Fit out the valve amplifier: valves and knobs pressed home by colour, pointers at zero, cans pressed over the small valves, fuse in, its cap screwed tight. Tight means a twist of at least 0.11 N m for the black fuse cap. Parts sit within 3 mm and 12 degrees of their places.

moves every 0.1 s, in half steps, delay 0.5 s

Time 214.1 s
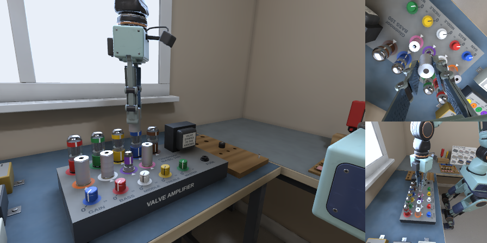C514 R472522359501600500506500400027e542402342

hold
R500514500
R500530500
R500538500500502500500
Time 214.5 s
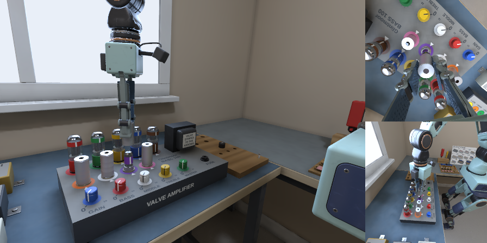C514 R470528358500600500506500400027e538405344

R501538502501504502500
R503540501500508504500
R503540501501508506500
R503532501500506504500
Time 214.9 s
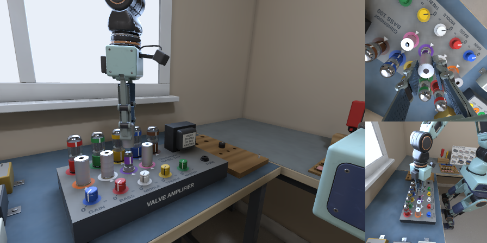C514 R470531358500600500506500400027e537406344

R502520499
R497508499500488500500
R496506500502478499500
R494506501500496500500
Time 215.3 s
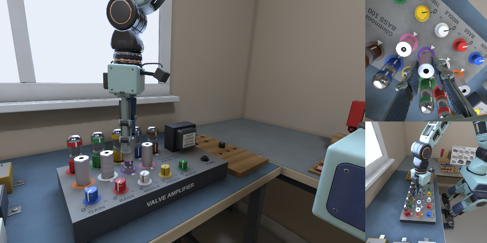C514 R470539359498600500501500400027e534409346

R494506501500516500500
R496506500501502502500
R498500501501482502500
R500500500500490500500
